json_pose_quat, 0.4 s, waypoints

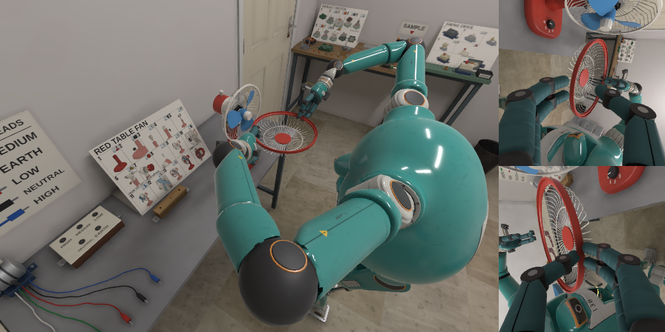R 392 -171 273, 18 79 -58, -8 -57 -81, 2, tips 0 -11 144, 12 9 146, -12 8 146. L 425 128 318, 18 -84 -50, 10 -50 86, 35, tips 0 27 146, 12 -25 146, -12 -25 147. Base. Camera 146 624 796, 36 -60 -71, -84 -54 2
{"right": {"position": [0.392, -0.171, 0.273], "rotation": [0.455, -0.885, 0.078, -0.063], "gripper": 0.002, "thumb": [0.000, -0.011, 0.144], "index": [0.012, 0.009, 0.146], "middle": [-0.012, 0.008, 0.146]}, "left": {"position": [0.425, 0.128, 0.318], "rotation": [0.495, 0.863, 0.088, 0.054], "gripper": 0.035, "thumb": [0.000, 0.027, 0.146], "index": [0.012, -0.025, 0.146], "middle": [-0.012, -0.025, 0.147]}, "base": [0.000, 0.000, 0.000]}

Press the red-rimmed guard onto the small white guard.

{"right": {"position": [0.398, -0.157, 0.274], "rotation": [0.467, -0.881, 0.059, -0.053], "gripper": 0.000, "thumb": [0.000, 0.015, 0.129], "index": [0.012, -0.012, 0.135], "middle": [-0.012, -0.014, 0.133]}, "left": {"rotation": [0.495, 0.863, 0.088, 0.053], "thumb": [0.000, 0.027, 0.145], "index": [0.012, -0.026, 0.146]}}
